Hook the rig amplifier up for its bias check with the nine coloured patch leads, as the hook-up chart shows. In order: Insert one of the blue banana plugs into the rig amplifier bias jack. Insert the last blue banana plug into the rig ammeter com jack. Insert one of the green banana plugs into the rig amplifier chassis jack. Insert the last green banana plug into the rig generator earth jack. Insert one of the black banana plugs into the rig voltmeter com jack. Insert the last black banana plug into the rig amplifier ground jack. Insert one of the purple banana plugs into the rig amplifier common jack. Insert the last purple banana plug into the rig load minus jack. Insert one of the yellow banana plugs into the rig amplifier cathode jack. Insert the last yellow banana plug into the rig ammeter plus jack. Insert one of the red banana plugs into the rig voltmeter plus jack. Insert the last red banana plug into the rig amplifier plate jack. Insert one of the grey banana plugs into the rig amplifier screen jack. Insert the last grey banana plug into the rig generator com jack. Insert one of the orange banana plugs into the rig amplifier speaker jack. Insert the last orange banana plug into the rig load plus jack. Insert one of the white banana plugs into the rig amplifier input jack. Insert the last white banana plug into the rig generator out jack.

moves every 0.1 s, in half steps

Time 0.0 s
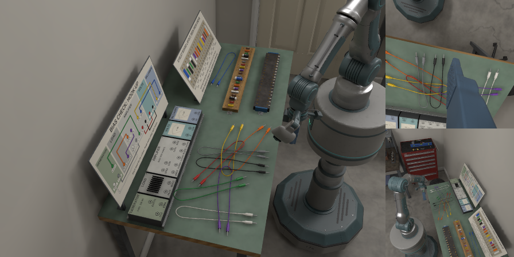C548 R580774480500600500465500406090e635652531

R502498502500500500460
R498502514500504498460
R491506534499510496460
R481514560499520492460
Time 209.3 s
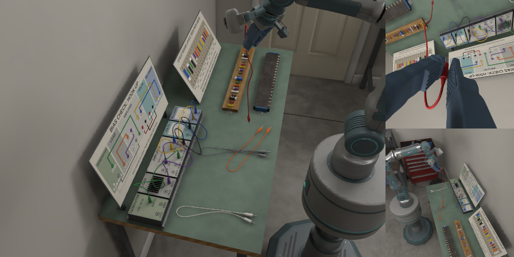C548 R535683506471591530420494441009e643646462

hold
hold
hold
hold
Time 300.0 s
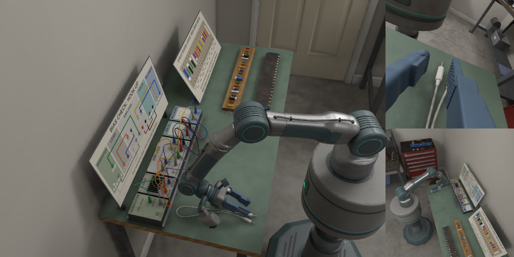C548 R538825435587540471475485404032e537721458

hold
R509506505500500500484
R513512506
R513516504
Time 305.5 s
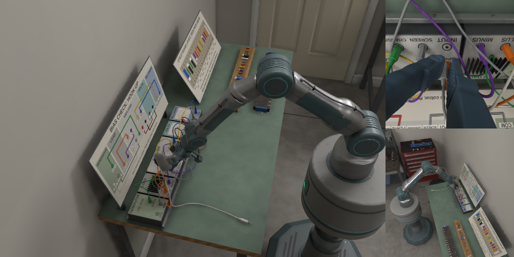C548 R461814483454588509451484415010e555686471

R524490486
hold
hold
hold
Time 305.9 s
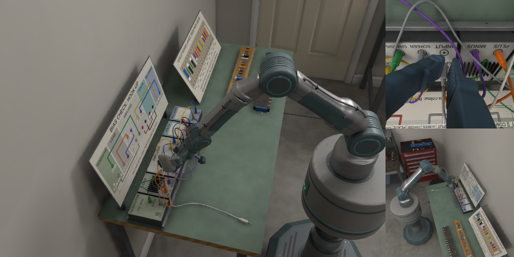C548 R464813481454589509451484415010e556684470

R504498499
hold
hold
R504500499
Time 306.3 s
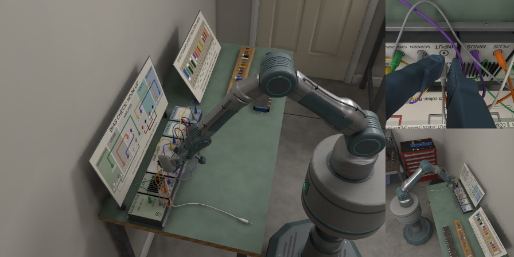C548 R464813481454589509451484415010e556684470

R504504499
R504508499
R504510501
R504512501
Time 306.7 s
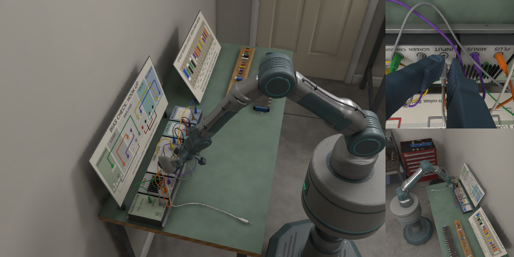C548 R464815481455589509451484415010e555685470

R504516501
R502518500
R502522500
R502526500
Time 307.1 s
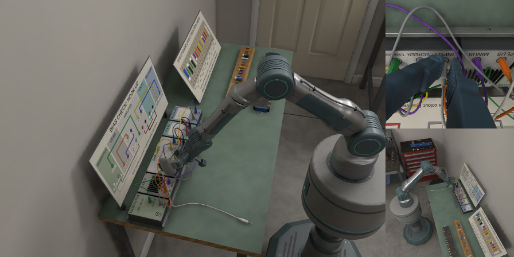C548 R464818481454588509451484415010e554687470

R502524500
R504524499
R504520499
R504504499
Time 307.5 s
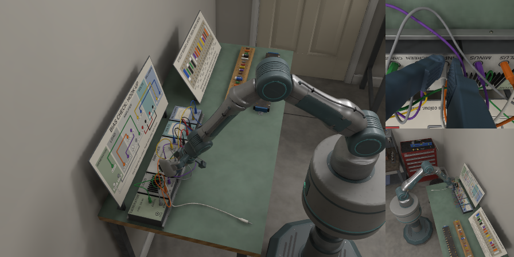C548 R464820481454588510451484414010e553688471

R506496497
R506494497
hold
hold
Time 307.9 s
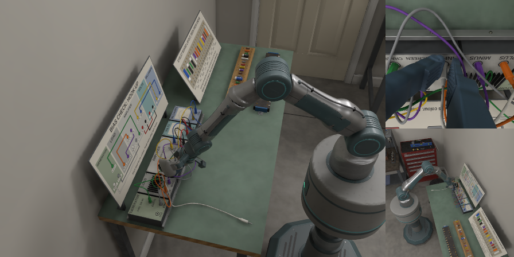C548 R464820481455589509451484415010e553688470

R504494499500498502510
R504494499500498502505
hold
hold
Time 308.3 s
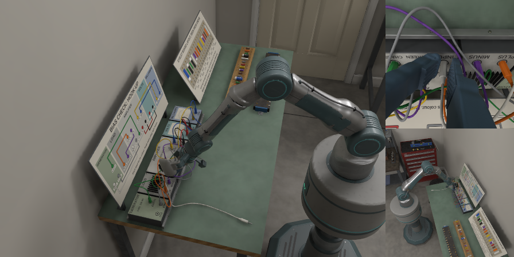C548 R464819481454588509452484414015e553687471

R504496499
R510478498
R516454496
R527424492500502498500
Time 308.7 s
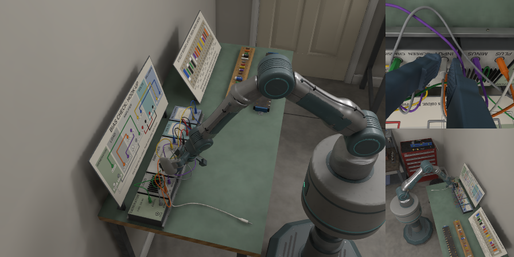C548 R465815481454588509451484414015e556684470

R537406488501502494509
R552400484502502488500
R563410476501502480500
R575438460497500470500
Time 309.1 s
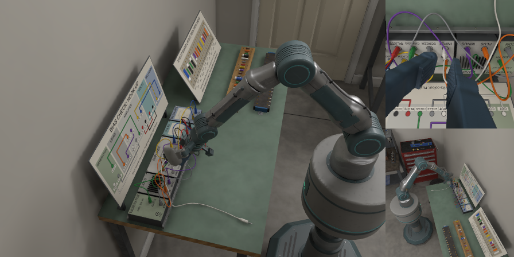C548 R472799478459590511450487415021e568671467

R583470445494498462500
R583498437492494459500
R577512436492492459500
R571518438490492459500
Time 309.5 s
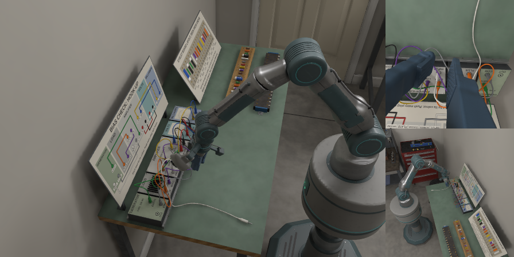C548 R490794466485599506450498413024e572668463

R570518441488494461500
R568518443484494462500
R566516445482492462500
R565516448482492462500
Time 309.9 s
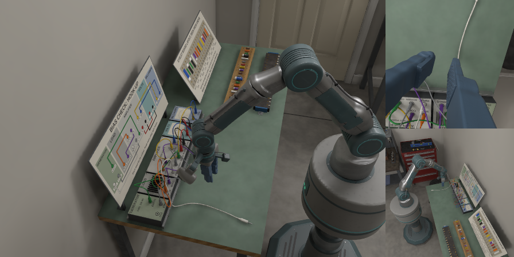C548 R503798454510599497454502411024e568671460

R563518450482492462500
R559516450480494463500
R557516453480494463500
R556516455478494463500
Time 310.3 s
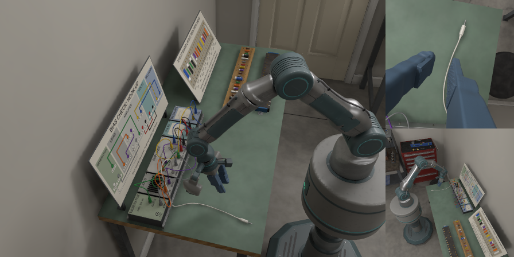C548 R514801444535593486459502409024e562677459

R556516457478494465508
R552516460476496465500
R550518460476496465500
R547524462476496465500
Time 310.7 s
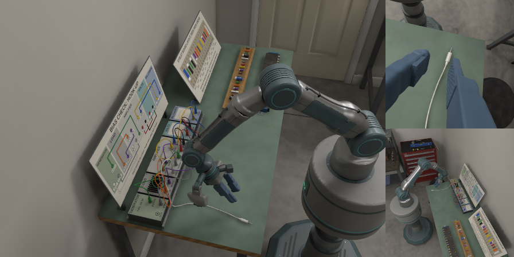C548 R525805435557578475462497407032e554686458

R543530467476498465500
R536538474477500467500
R528546482477504467500
R519554489475506469500
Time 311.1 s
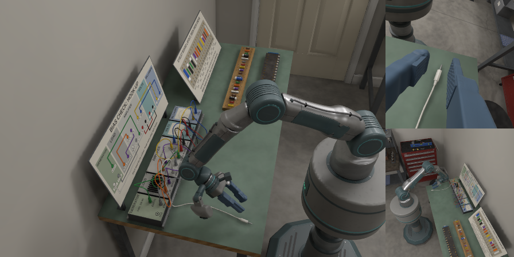C548 R531813430573558464462491408032e545701458

R512558496475508471500
R506552501481508481500
R506542501488506490500
R506522501495502497500
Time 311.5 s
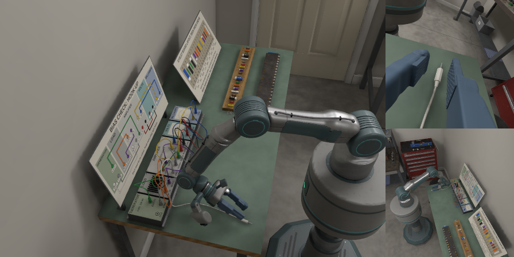C548 R532823429578542454456486411032e537719461

R504508499498500498500
hold
hold
hold
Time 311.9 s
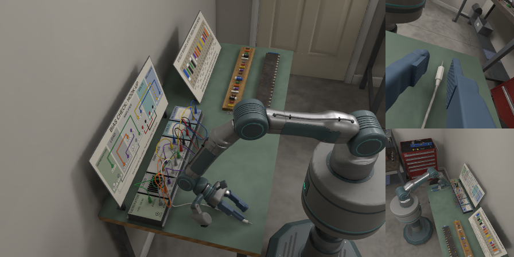C548 R533825429579540454456485412032e537721461

R506504499500502500487
R510514498500502500486
R512520498
R508518499
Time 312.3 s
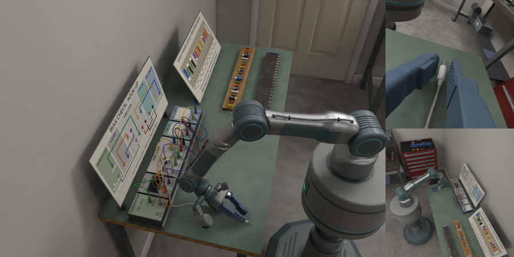C548 R534828428579540453455485412018e536723461

R506514499
R507510503500500502497
R507508503
R505504503
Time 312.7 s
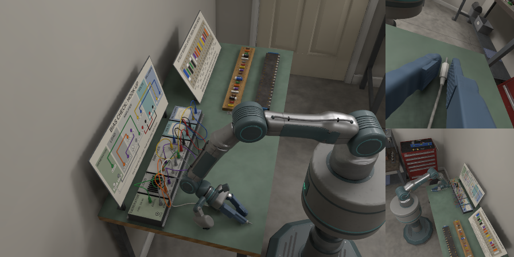C548 R535830429578540453455485412014e536724461

R502504502
hold
R502504500500500500486
hold
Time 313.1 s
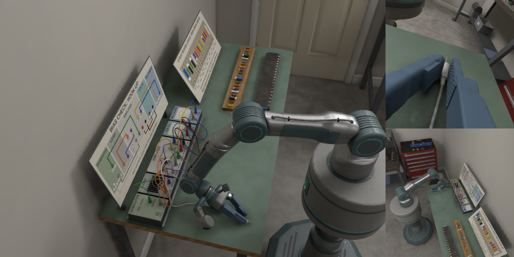C548 R535831429579540453455486412010e536725461

hold
hold
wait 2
R498482498503500504500
R496460499507498507500
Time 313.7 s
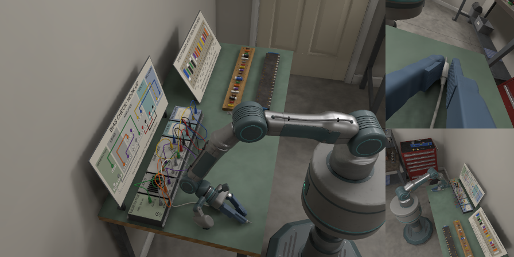C548 R535830429579540453455486412009e536724461

R496438499514492514500
R495432497521488519500
R488430498524488525500
R479434497523490529500
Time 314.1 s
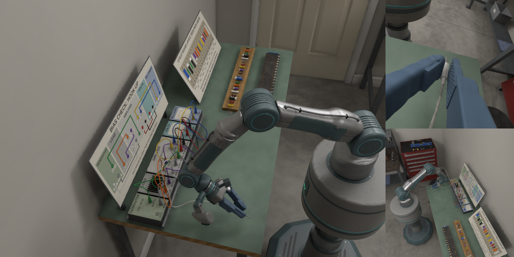C548 R533818428575555464462492408009e542706456

R468442501523490531500
R460450502521492531500
R452460501521494531500
R446468502521496531500
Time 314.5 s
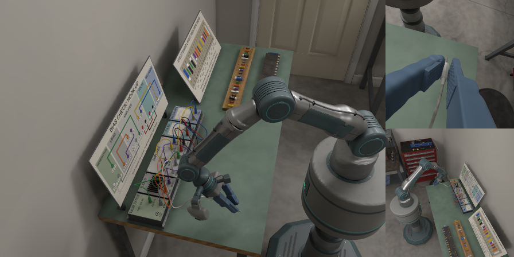C548 R523807428561577480468500405009e551692452

R441474501521496533500
R438478502519498533500
R438480504517498534500
R434480504518500536500
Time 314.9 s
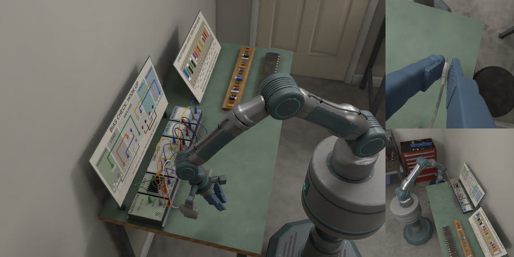C548 R510803428542590491469505405009e556686449

R432478504518500536500
R430478503518500536500
R428480505516502536500
R424480504514502538500
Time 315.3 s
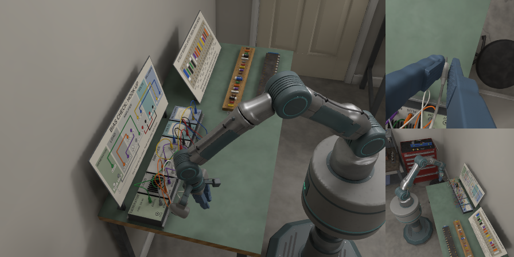C548 R497800429522598501467509406009e559682446

R422480506512502539500
R418480507512504539500
R416480507510504539500
R414480507508504539500
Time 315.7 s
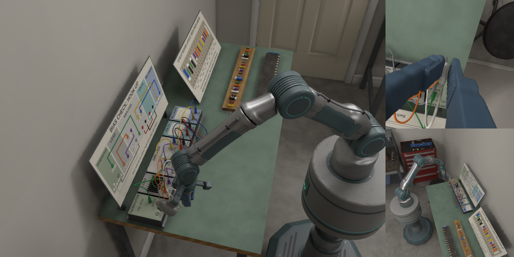C548 R478796430493599509462506408009e561681445

R412480507506504540500
R408484510504504540500
R405504511504502538500
R409528512503502536500
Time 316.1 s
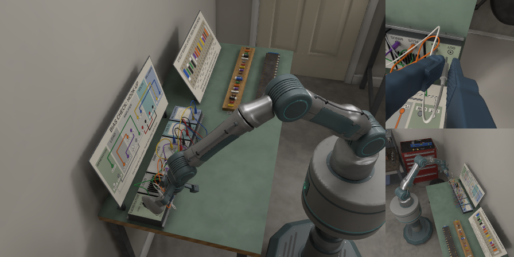C548 R459795431469594513460499409009e559683444

R433562510502500526500
R463582508500500516500
R485580506
R495560505501500504500
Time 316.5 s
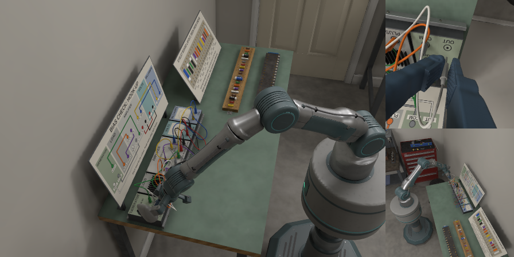C548 R451810432460591513460496409009e552693443

R501532504
hold
hold
hold
hold
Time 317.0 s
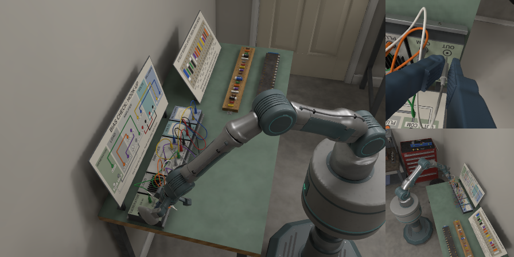C548 R451813432460590513460496409009e550696443

R502502502
R504508501
R504510501
R504510499
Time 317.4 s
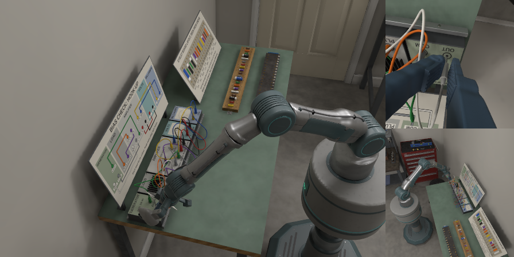C548 R451815433460590513460496409009e550697442

R502512500
R502516502
R502518502
R502522502
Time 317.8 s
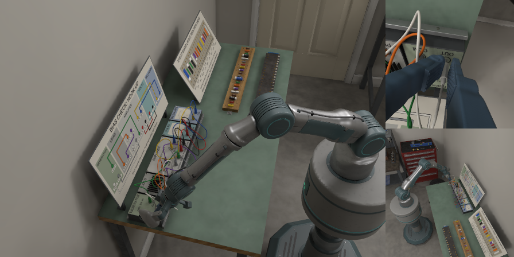C548 R451818432459590514460496409009e549698442

R502526502
R502524502
R502524502
R502518502
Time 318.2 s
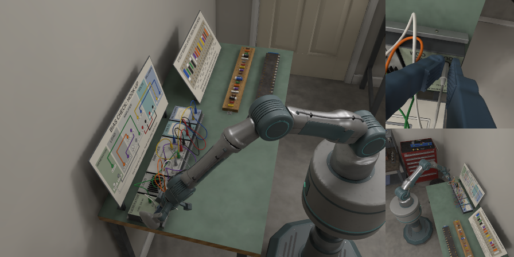C548 R450820432459590514460495409010e548700442

R504504501
R504494501
R504492501
hold
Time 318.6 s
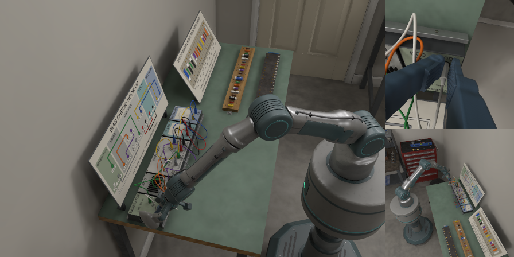C548 R450820432460591513460496409010e548700442

hold
R504492501500500502510
R504492501500500502506
hold
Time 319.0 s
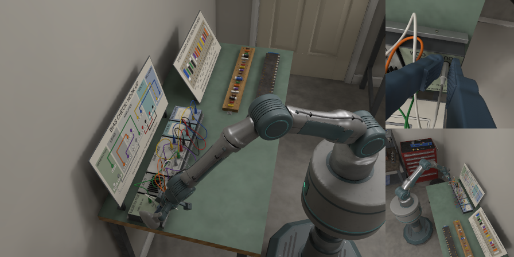C548 R450820432459590513460495409011e548699442

hold
R506488499
R510468497
R519438493
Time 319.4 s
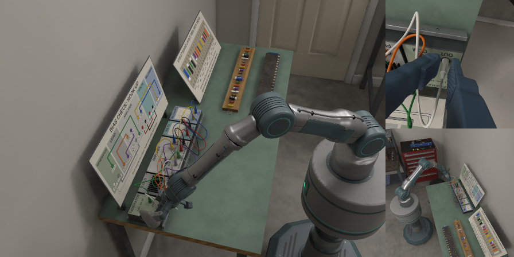C548 R451816432459590513460495409016e549697442

R531412489498500502500
R545398487499502504508
R556396483499504504500
R572410481498502502540
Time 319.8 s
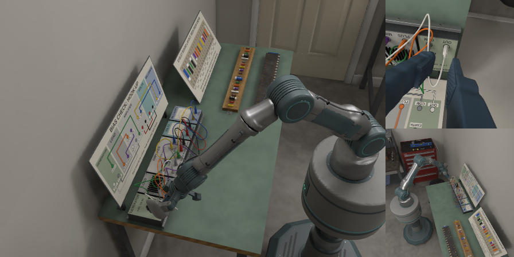C548 R460796429456589513459493409029e560683442

R587430476500500500540
R602450476501500496540
R608466475501500494527
R596478479501498494500
